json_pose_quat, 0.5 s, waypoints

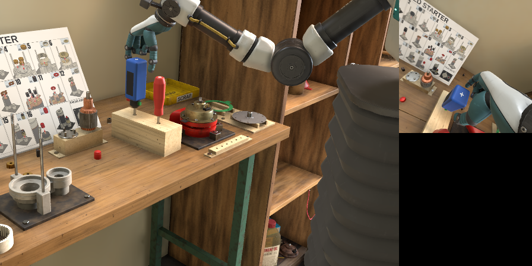R 620 -296 206, 6 10 -99, 82 -58 0, 46, tips 15 5 124, 15 89 126, 6 43 74, -10 40 66, -22 39 59. Base. Camera 351 975 557, 7 -92 -38, -99 -11 7
{"arm": {"position": [0.620, -0.296, 0.206], "rotation": [0.029, -0.886, -0.460, -0.052], "gripper": 0.046, "thumb": [0.015, 0.005, 0.124], "index": [0.015, 0.089, 0.126], "middle": [0.006, 0.043, 0.074], "ring": [-0.010, 0.040, 0.066], "little": [-0.022, 0.039, 0.059]}, "base": [0.000, 0.000, 0.000]}

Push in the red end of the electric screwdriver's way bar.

{"arm": {"position": [0.608, -0.317, 0.181], "rotation": [0.144, -0.866, -0.436, -0.197], "index": [0.015, 0.090, 0.126]}}
